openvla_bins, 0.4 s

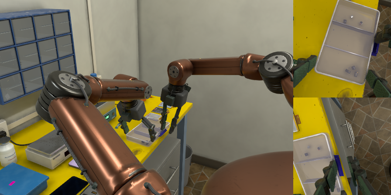R 90 126 1148, -14 87 47, 86 34 -39, 28. L -30 156 1124, 18 75 64, 87 18 -46, 118. Camera 620, -1 -92 -39

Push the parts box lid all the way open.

123 121 128 138 121 143 92 128 128 128 128 128 128 213
